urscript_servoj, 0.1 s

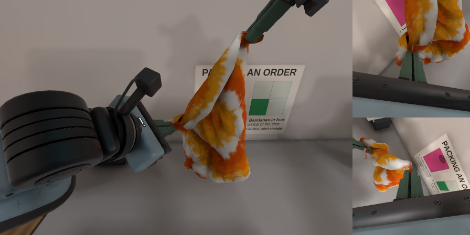R joints 156 33 -65 84 -89 93 -24, 575 -141 416, 62 34 -71, 78 -27 56, 2. L joints 110 23 -49 126 38 -88 10, 547 17 234, 80 -47 -37, -60 -55 -59, 2. Torso joints 258. Base. Head 0 24. Camera 251 0 392, 91 0 -41, 0 -100 0
servoj([2.7218, 0.5712, -1.1303, 1.4705, -1.5484, 1.6177, -0.4133]) # right
rq_move(250) # right
servoj([1.9240, 0.4050, -0.8577, 2.2060, 0.6620, -1.5351, 0.1782]) # left
rq_move(251) # left
set_torso([0.258])
set_base([0.000, 0.000, 0.0000])
set_head([0.0002, 0.4207])

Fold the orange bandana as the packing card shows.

servoj([2.7175, 0.5775, -1.1296, 1.4793, -1.5490, 1.6153, -0.4115]) # right
rq_move(245) # right
servoj([1.9374, 0.4052, -0.8171, 2.1873, 0.7186, -1.5740, 0.2070]) # left
rq_move(254) # left
